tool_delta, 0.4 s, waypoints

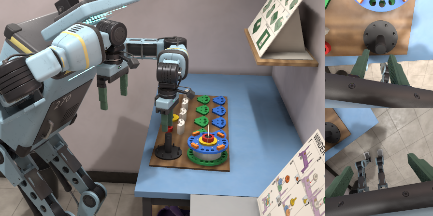R -146 527 1210, 0 100 0, -41 0 -91, 110. L 20 718 1401, 0 100 1, -38 1 -93, 38. Base. Camera 841, 0 42 91, 100 0 0

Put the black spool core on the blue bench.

R500500501500500500500 L506502512500501500500 B500500500
